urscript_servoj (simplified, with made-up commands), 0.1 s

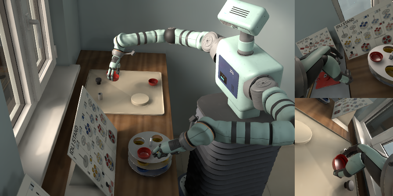R joints 39 73 -27 73 125 -73 -31, 540 -445 95, 0 0 -100, 70 72 0, 49, tips 13 8 104, 18 70 105, 3 70 105. L joints 81 100 -76 112 107 -43 51, 515 328 232, 1 -35 -94, -100 1 -2, 26, tips 13 -13 91, 13 -66 92, 6 -37 63. Torso joints 222. Base. Camera 842 1094 1070, -25 -77 -58, -96 28 5
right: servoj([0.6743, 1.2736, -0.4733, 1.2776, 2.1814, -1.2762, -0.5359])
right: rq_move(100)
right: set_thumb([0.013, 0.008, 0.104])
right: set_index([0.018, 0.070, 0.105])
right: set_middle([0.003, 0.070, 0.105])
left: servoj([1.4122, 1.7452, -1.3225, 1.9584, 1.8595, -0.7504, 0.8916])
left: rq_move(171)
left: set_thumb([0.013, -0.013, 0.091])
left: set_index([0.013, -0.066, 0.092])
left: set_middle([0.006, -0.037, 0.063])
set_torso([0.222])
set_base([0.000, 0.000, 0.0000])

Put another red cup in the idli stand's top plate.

right: servoj([0.7008, 1.2537, -0.4957, 1.4037, 2.1820, -1.3159, -0.5034])
right: rq_move(146)
right: set_thumb([0.013, 0.017, 0.104])
right: set_index([0.017, 0.064, 0.105])
right: set_middle([0.004, 0.067, 0.105])
left: rq_move(172)
set_base([0.000, 0.000, 0.0001])
